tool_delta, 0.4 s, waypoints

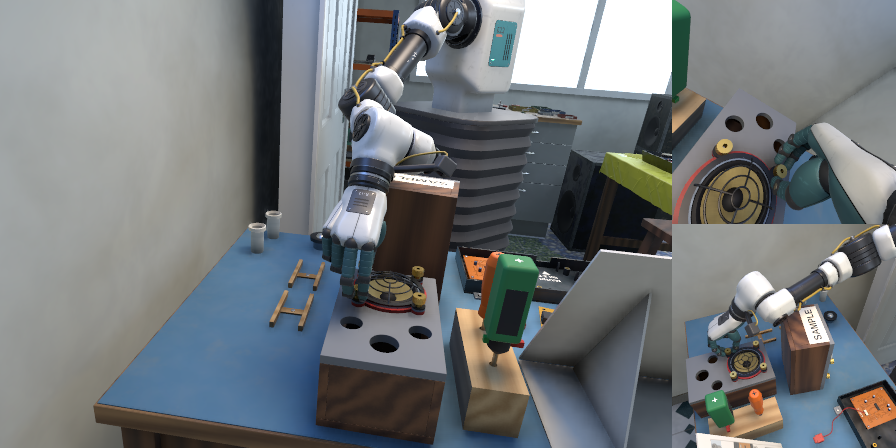R 56 318 577, -1 100 0, -30 0 -95, 16, tips 16 33 124, 24 63 125, 6 64 125, -10 40 63, -21 39 57. Base. Camera 456, 2 36 93, 100 -7 0

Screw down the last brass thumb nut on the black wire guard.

R498500502499500431503t499498500i500500500m500500500r500500501l500501502
